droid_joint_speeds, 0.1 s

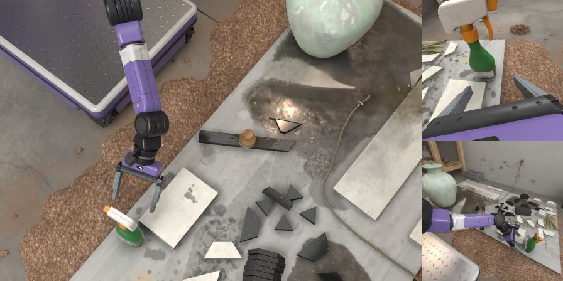R joints 109 2 -73 72 -36 -42 56, 636 -390 129, 19 -65 -73, -95 -31 3, 110. Torso joints 20. Camera 1117 -647 1731, -24 32 -92, 79 61 0

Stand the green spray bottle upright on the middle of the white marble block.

[-0.72, 0.15, 0.52, 0.01, 0.06, -0.15, 0.16, 0.00, 0.000]
